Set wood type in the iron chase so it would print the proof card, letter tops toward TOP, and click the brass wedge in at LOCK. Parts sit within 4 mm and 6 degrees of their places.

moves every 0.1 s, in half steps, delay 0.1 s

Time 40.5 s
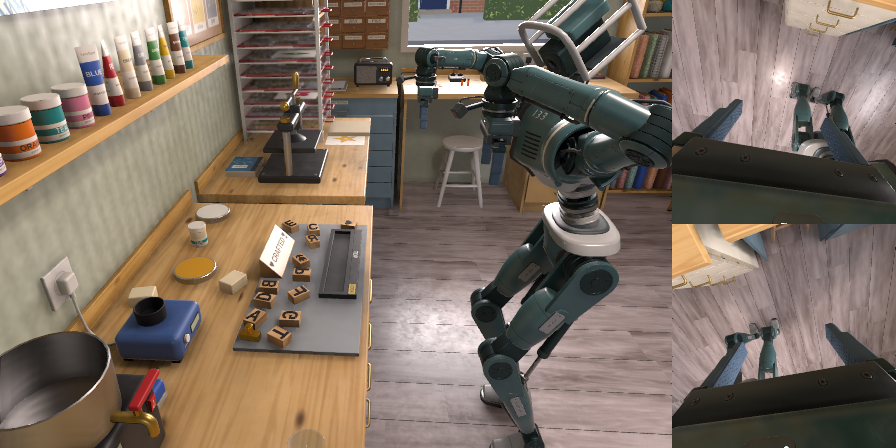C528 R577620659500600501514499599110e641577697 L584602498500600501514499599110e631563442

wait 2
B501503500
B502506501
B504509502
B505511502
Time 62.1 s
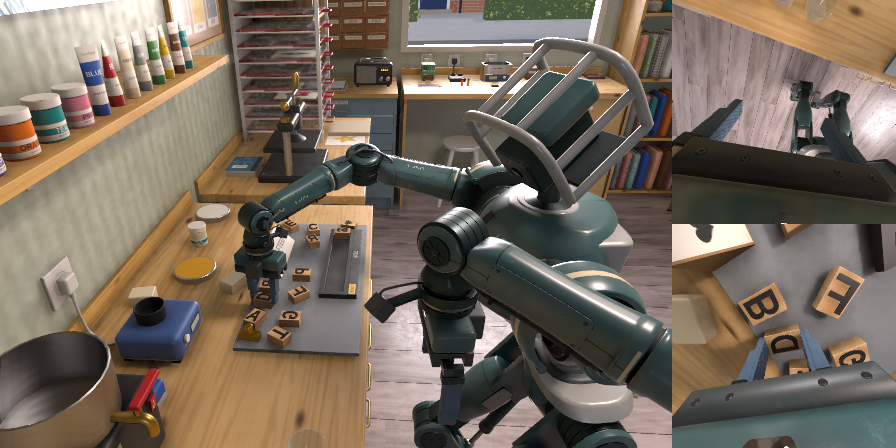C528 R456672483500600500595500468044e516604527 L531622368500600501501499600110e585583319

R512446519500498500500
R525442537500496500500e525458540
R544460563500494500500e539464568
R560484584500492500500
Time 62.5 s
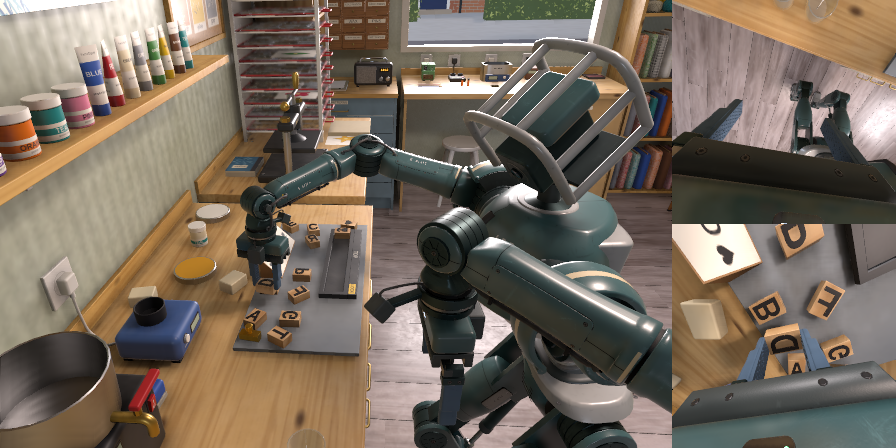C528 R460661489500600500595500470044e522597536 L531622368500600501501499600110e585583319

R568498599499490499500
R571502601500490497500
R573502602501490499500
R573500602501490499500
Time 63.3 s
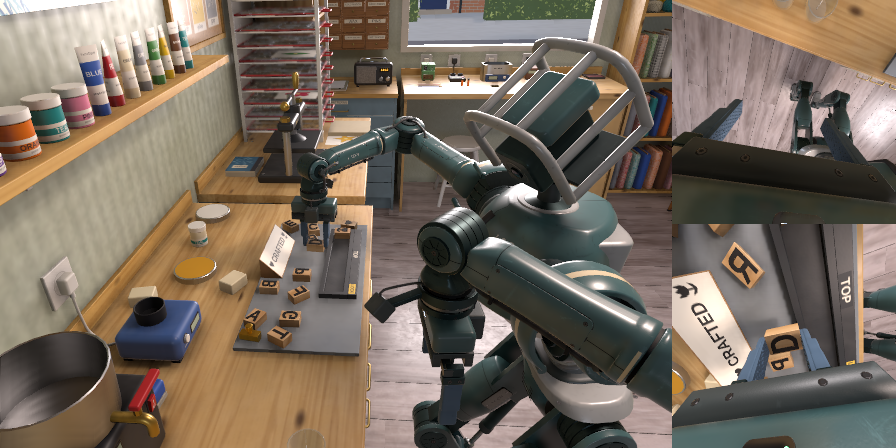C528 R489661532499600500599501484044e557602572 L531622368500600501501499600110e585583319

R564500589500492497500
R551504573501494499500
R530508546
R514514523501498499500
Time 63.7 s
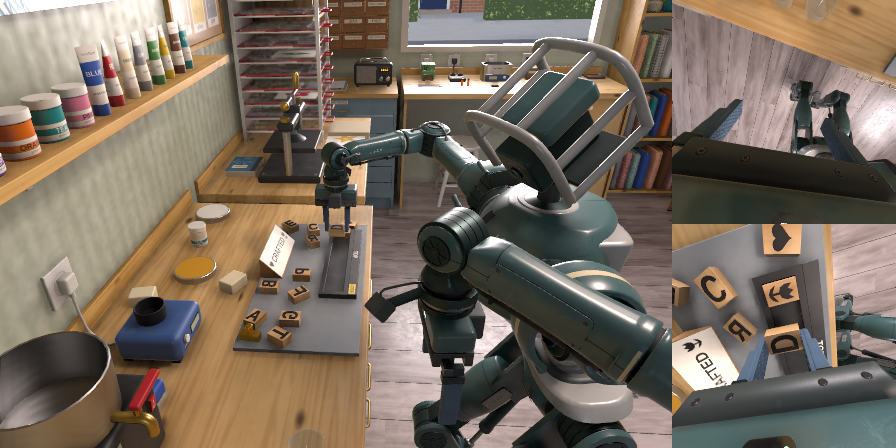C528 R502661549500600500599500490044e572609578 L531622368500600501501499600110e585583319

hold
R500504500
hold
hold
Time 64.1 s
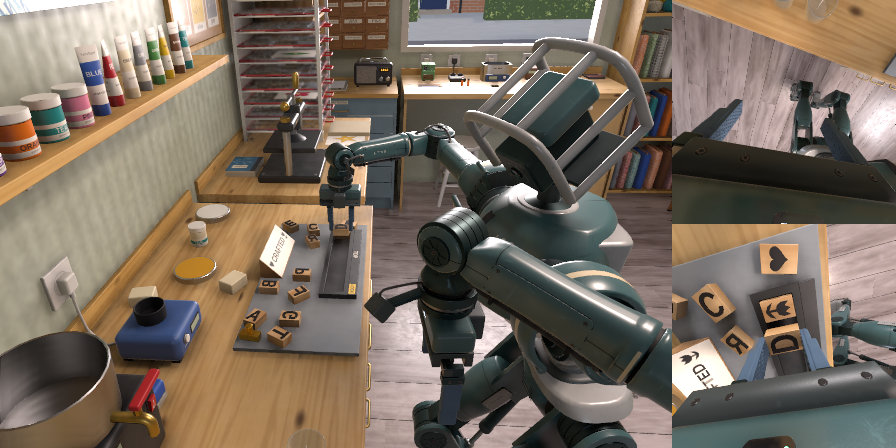C528 R503663551500600500600500490044e572610579 L531622368500600501501499600110e585583319

hold
R499510501
R500520503499500501500
R500528503
R500528503
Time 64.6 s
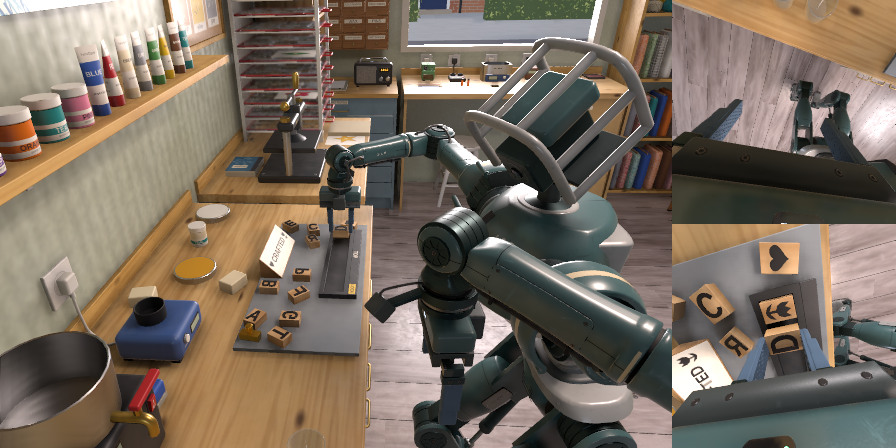C528 R502666551500600500600500490044e573611579 L531622368500600501501499600110e585583319

R500522503
R501516504
R501510504
R501506504
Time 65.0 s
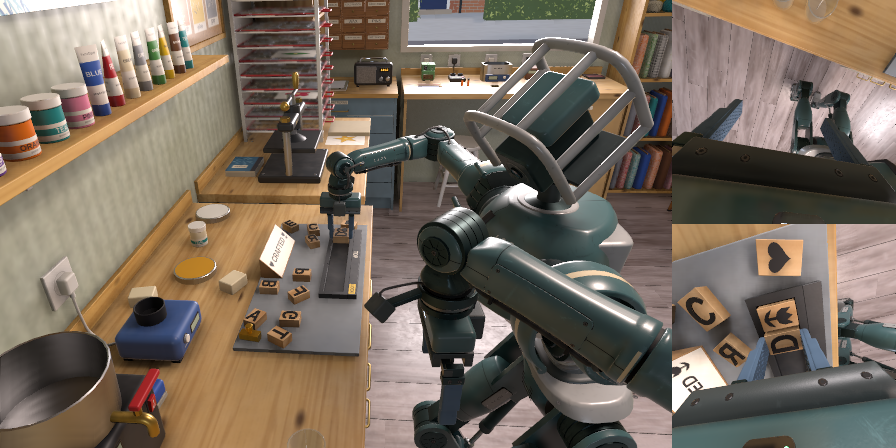C528 R502670552500600500600500490044e573611579 L531622368500600501501499600110e585583319

hold
hold
hold
R500500500500500500514
hold
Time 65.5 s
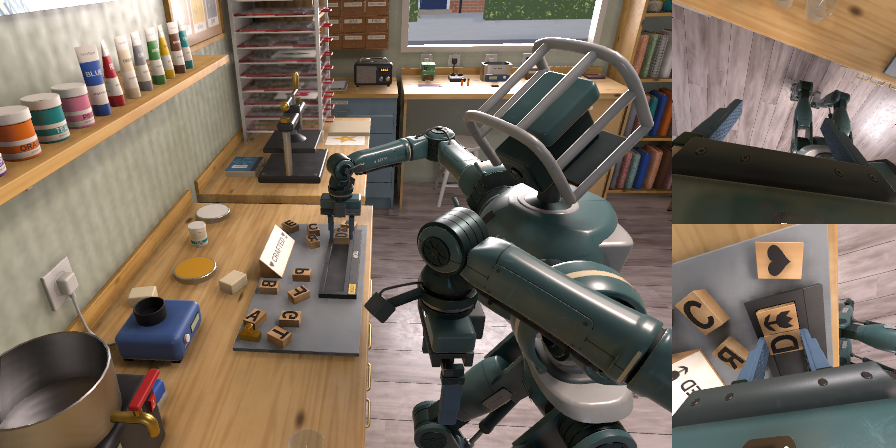C528 R503671552500600500600500490044e573612579 L531622368500600501501499600110e585583319

hold
hold
R500490500
R500472500
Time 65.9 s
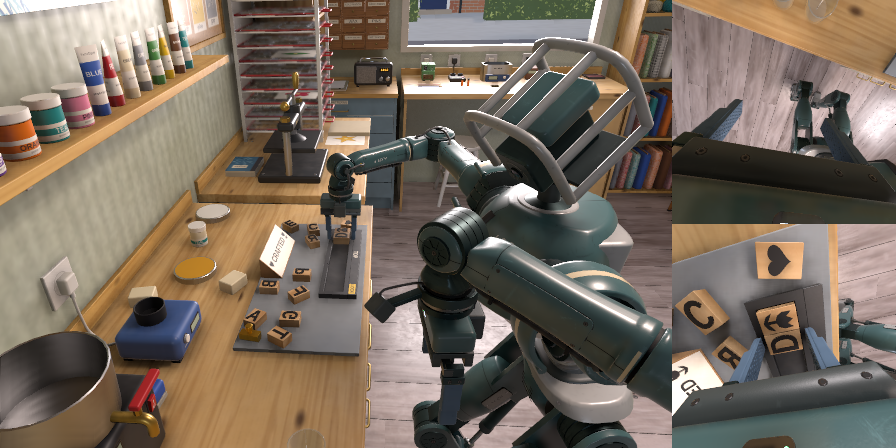C528 R503671552500600500600500490058e573611579 L531622368500600501501499600110e585583319

R493460504500504500500
R479462512500512500500
R453476529500524500500
R423488547501542499500e441468479
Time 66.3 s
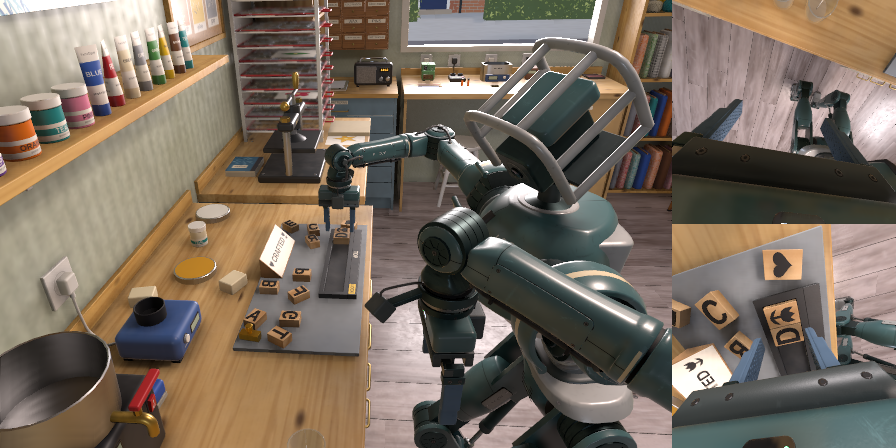C528 R499663554500600500599500484058e570609578 L531622368500600501501499600110e585583319

R400498561501554499500e418466468
R389498566501560501500e406474458
R394502563501558501500e403484449
R407500557501550501500
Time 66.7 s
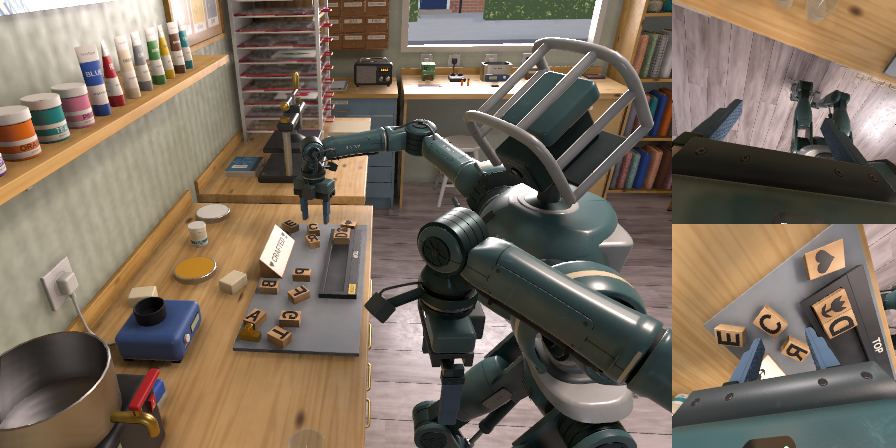C528 R478662567500600500585499447058e551603569 L531622368500600501501499600110e585583319

R424502546501540501500
R453508529501526501500
R477512514501512501500
hold
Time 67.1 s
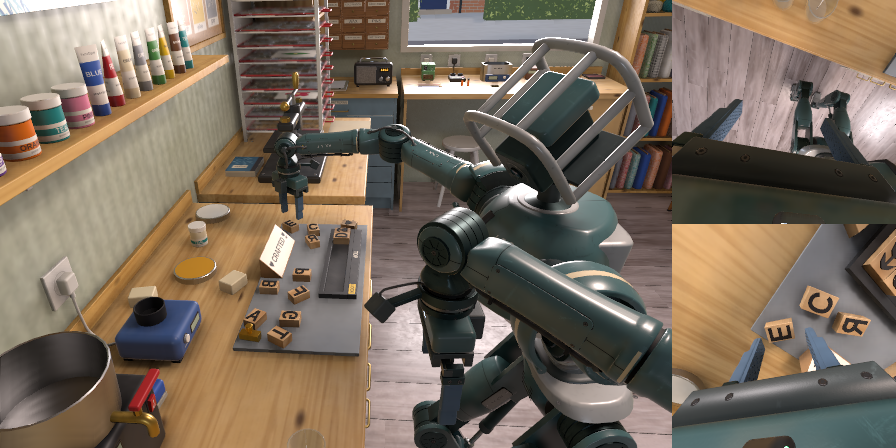C528 R465663574500600500569499428058e538605560 L531622368500600501501499600110e585583319

hold
hold
hold
hold
R500512500
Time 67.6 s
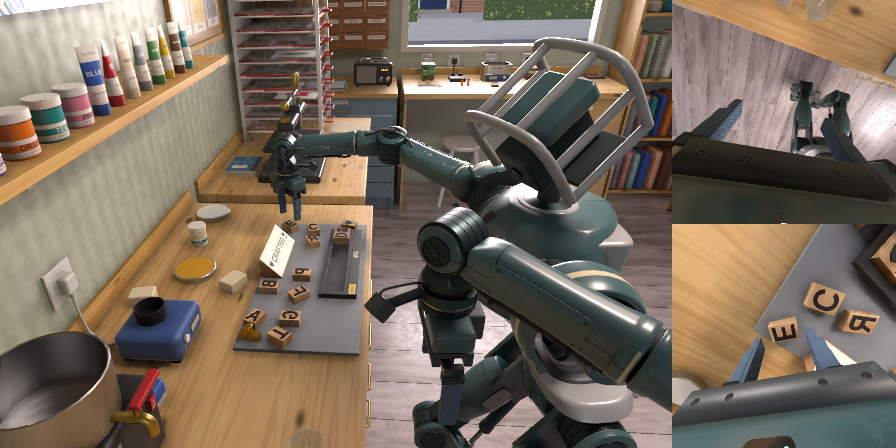C528 R464664575500600500569500427058e538605560 L531622368500600501501499600110e585583319

R499524499
R499534499
R499538499
R499528499
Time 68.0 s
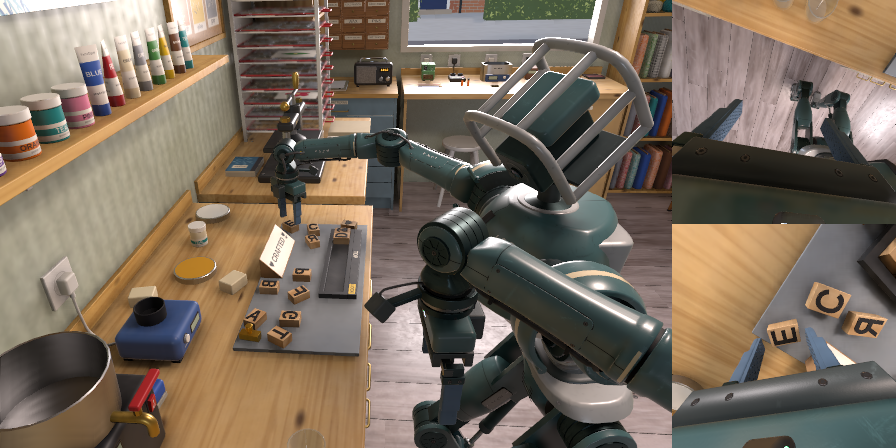C528 R464669574500600500569500427058e538608560 L531622368500600501501499600110e585583319

R499514499500500500475
hold
hold
hold
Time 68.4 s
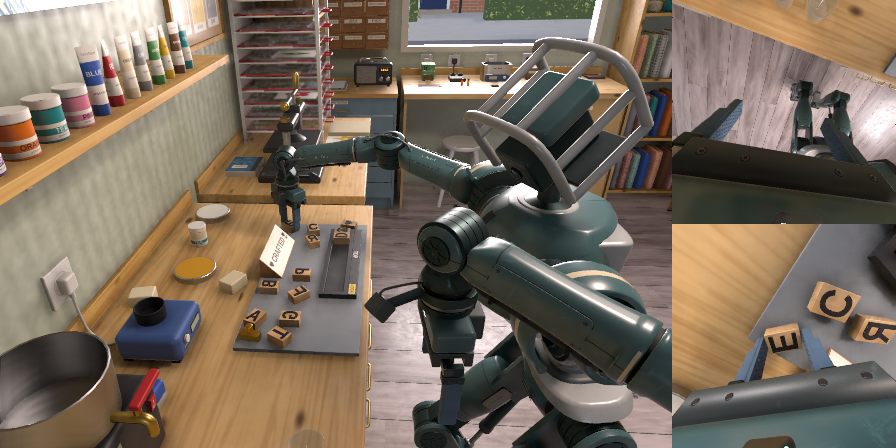C528 R464672574500600500569500427044e537609560 L531622368500600501501499600110e585583319

R501498501
R503482500
R506462494500496500500
R527448476500484500500
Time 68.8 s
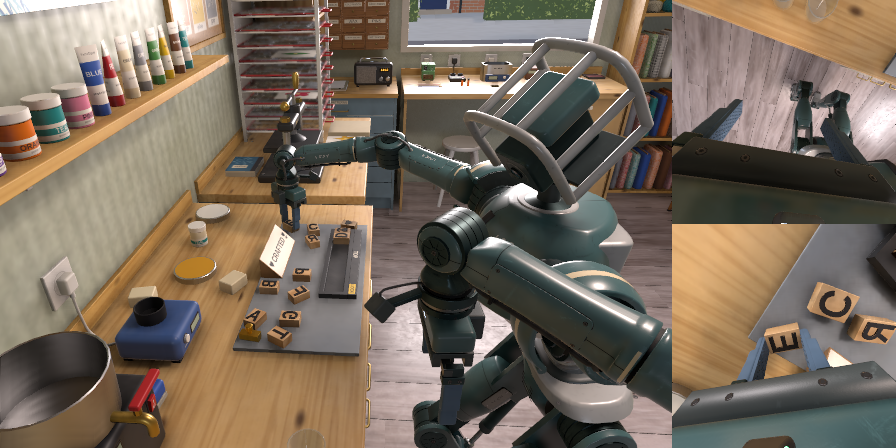C528 R464670574500600500569500427044e539607561 L531622368500600501501499600110e585583319

R552446456500470500500
R576464437499460499500
R589488425499452499500
R597500419499448499500
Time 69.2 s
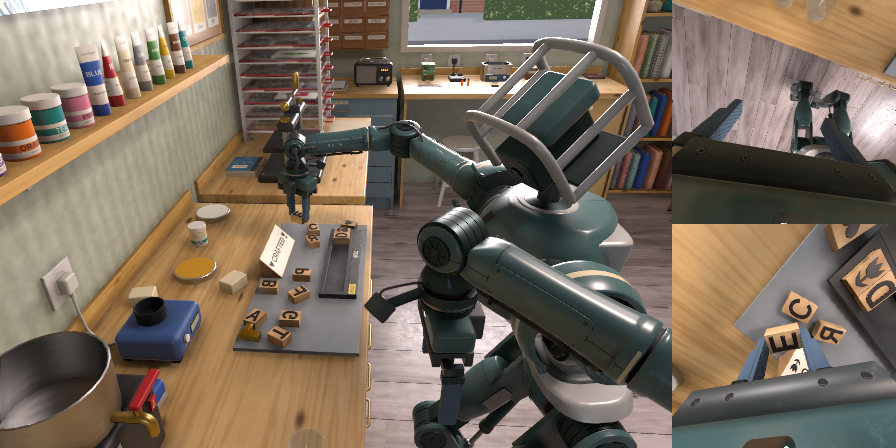C528 R476661564499600500584501446044e554603571 L531622368500600501501499600110e585583319

R600502417499446499500
R592502422499450499500e560512525
R579502432500456497500
R552508456500470497500
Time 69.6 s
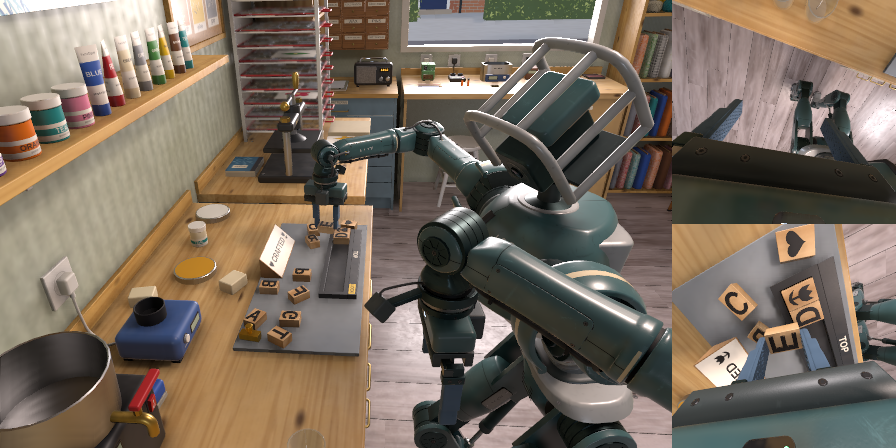C528 R496661548499600500598501480044e567606577 L531622368500600501501499600110e585583319

R526516478499486499500
R510514493
R503506497499498499500
hold
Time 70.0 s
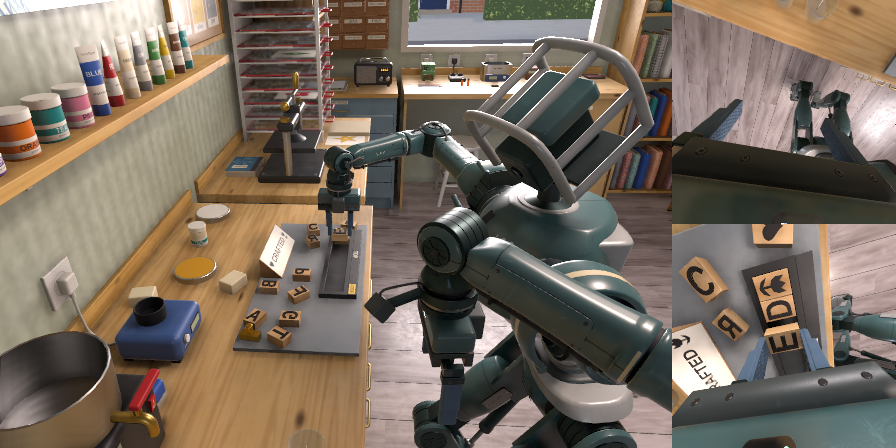C528 R502663543500600500600500490044e569608577 L531622368500600501501499600110e585583319

hold
hold
R500510503
R500520503
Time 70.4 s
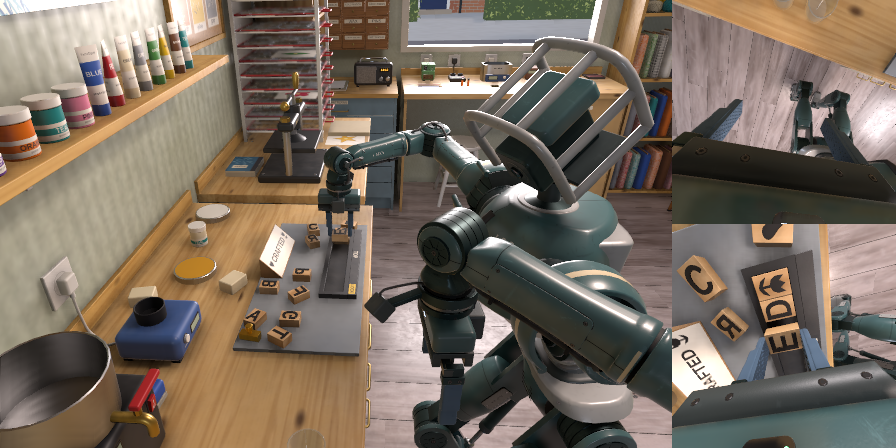C528 R502663543500600500600500491044e569608577 L531622368500600501501499600110e585583319

R500526503
R500526503
R500522503
R501516504
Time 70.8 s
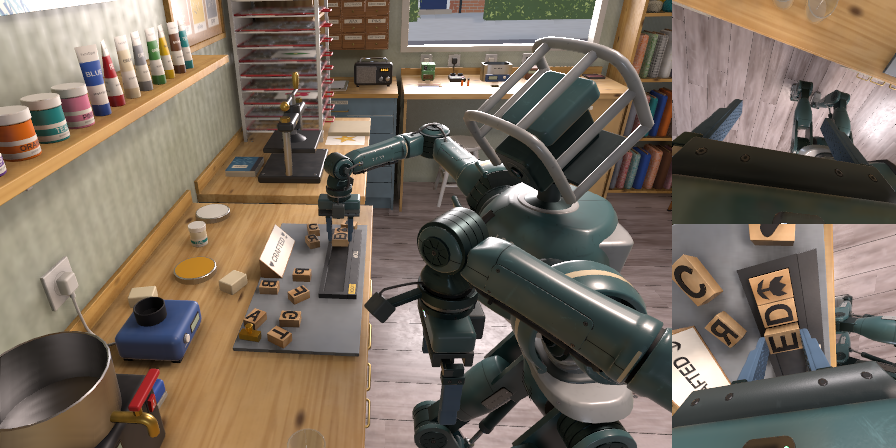C528 R502668544500600500600500491044e569609578 L531622368500600501501499600110e585583319

R501510504
R500506506
hold
hold
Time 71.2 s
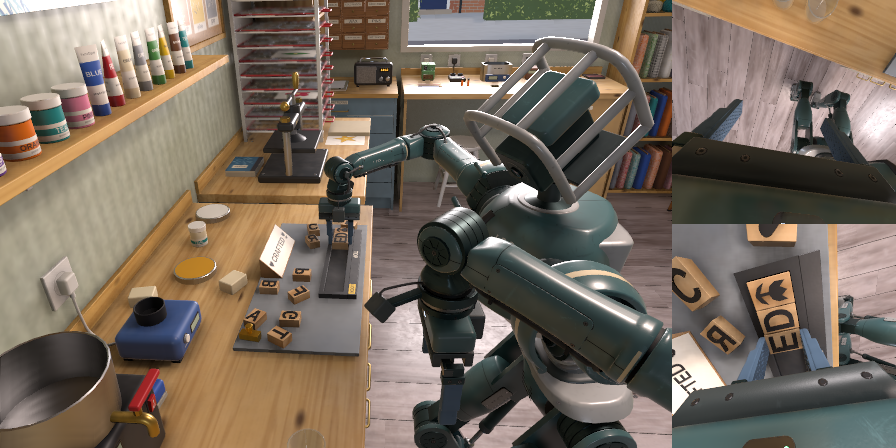C528 R502670545500600500600500491044e569609578 L531622368500600501501499600110e585583319

R500500500
hold
R500500500500500500514
hold
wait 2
